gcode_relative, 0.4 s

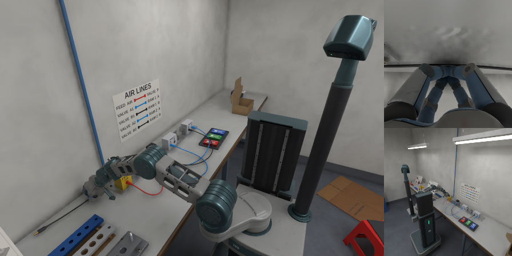R 238 -767 23, 5 -65 -76, 75 -48 46, 0, tips 0 -8 158, 9 0 158, 0 8 158, -9 0 158. Base. Camera 662 88 822, -76 -45 -47, -50 87 -1

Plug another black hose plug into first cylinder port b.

G91 G1 X8.3 Y34.8 Z-0.8 A2.3 B0.6 C9.2 S0.0
M100 (ring) 0.3 0.0 1.2
